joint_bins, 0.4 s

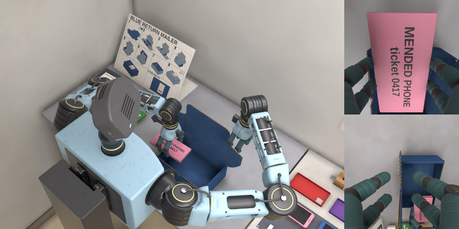R joints 79 50 -67 106 90 -101 -124, 463 -185 272, 1 10 -99, -100 2 0, 30, tips 19 -23 131, 19 23 131, -19 23 131, -19 -23 131. L joints 57 33 -75 115 63 -97 -100, 376 70 113, -1 0 -100, 100 6 -1, 72, tips 19 44 131, 19 -44 131, -19 -44 131, -19 44 131. Torso joints 801. Base. Camera -309 -546 1410, 48 43 -77, 66 -75 0

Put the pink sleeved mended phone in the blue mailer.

128 128 128 128 128 128 128 67 128 128 128 128 128 128 128 128 128 128 128 128 136 77 121 82 125 127 124 130 128 128 128 128 128 128 128 128 128 128 128 128 128 128 128 128
